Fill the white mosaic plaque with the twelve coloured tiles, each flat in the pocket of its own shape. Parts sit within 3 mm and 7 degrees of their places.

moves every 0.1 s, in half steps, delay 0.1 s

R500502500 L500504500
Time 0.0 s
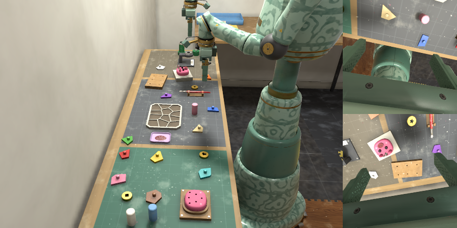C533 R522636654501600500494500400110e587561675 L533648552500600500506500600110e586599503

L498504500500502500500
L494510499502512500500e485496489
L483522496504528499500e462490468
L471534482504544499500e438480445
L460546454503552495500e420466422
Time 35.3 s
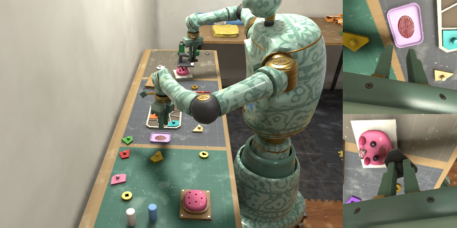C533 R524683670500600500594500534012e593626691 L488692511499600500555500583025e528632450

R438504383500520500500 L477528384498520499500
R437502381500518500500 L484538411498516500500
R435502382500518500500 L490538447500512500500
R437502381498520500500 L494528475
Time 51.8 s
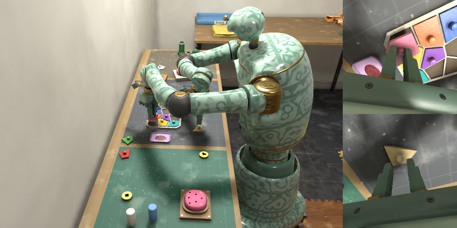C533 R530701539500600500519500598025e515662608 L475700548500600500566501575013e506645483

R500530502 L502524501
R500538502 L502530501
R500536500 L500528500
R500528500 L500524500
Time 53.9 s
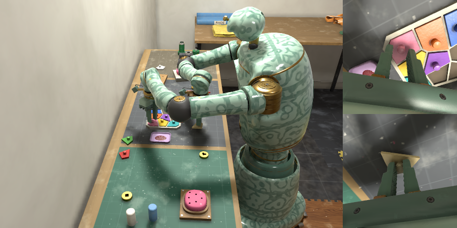C533 R527699542500600500522500598012e514658613 L474702547500600500569500572025e506647481

R428446589502550500500e497432593 L457450446498574500500
R415472602502560500500 L443464433500588500500
R410492607500564500500 L440484426500592500500
R410506607500564500500 L437504424498592500500
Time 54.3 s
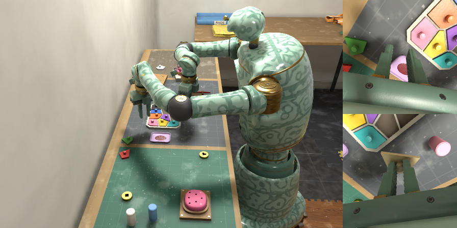C533 R512689560500600500554500584012e515650633 L464693536500600501596500528025e507647476

R410514607500566500500 L438516428498594500500
R420528597500564500500 L449528440499594502500
R433542581500560502500e523516548 L462534453499590502500
R456546551502548501500 L477532472499570502500
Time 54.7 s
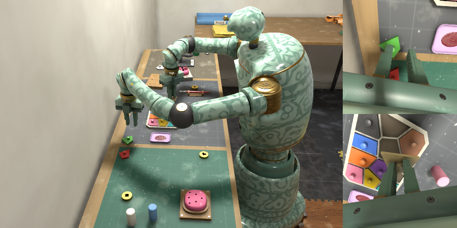C533 R494693581501600499587500550012e521652648 L453696522500600501592500461025e508655476

R479540525502532501500 L489526488499548502500
R494526508500516500500 L497514497499526502500
R499514502500508500500 L501508498500512500500
hold
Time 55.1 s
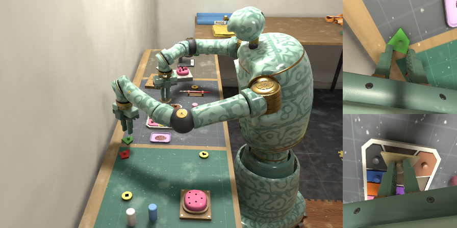C533 R489700586500600500595500531012e522655650 L450700519500600500576500435025e508657477

R502502500
hold
hold
R502512500 L500518500
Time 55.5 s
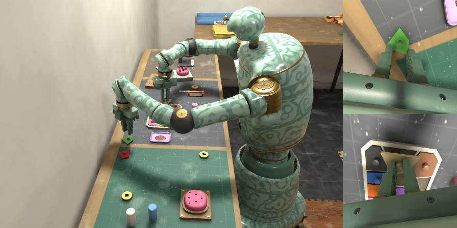C533 R489700586500600501595500531012e522655650 L450701519500600500576500435025e508657476

R502524500 L500536498
R500530500 L501544498
R500528500 L501540498
R502524500 L500528498
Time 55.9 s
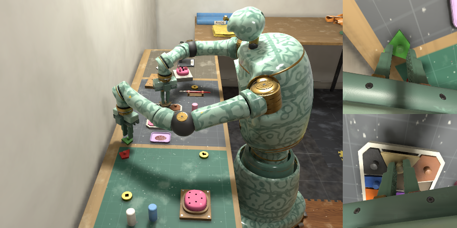C533 R489705586500600501595499531012e523659650 L450708518500600500576500435025e509662477

R502518500 L500518500
R500512500
R500506500
R500504500
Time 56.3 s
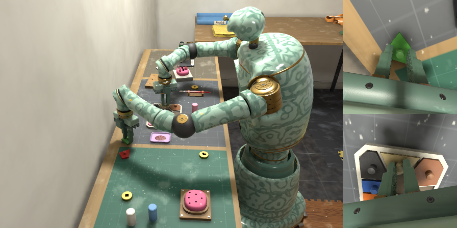C533 R489707586500600500595500531012e523660649 L450710518500600500576500435025e509663477

hold
hold
R500502500
hold
hold
hold
R502502500500500500512 L500502500500500500476
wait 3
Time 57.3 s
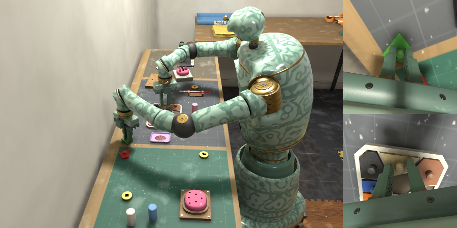C533 R490707586500600501595499531024e523660649 L450710518500600500576500435013e509663477

R500496502 L502498500
R501482504 L502486501
R500462516 L505470503500498502500
R497440542 L510450508500492502500
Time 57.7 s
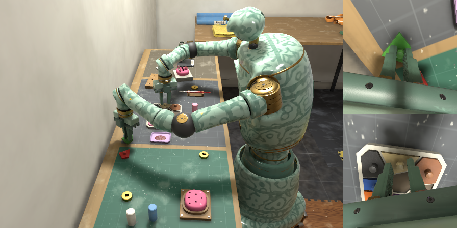C533 R489703587500600501595500531024e523657651 L451707519500600501576500435013e509661476

R494434571 L521434518500480500500
R493450602 L534426533500458498500
R490472625 L551432550500438498500
R490490634500498500500 L566454563500422498500
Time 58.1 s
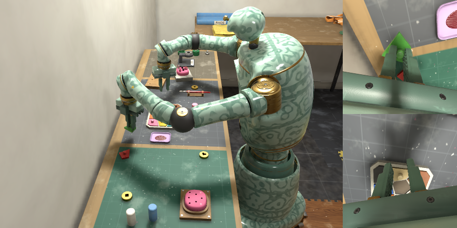C533 R487693607500600500595500531024e531650664 L457693525499600500591501458013e508652475

R489500638 L576474573500410498500
R489502636 L579490576501406498500
R489502636e553504543 L580500578501406498500
R489502636 L582504578501406498500
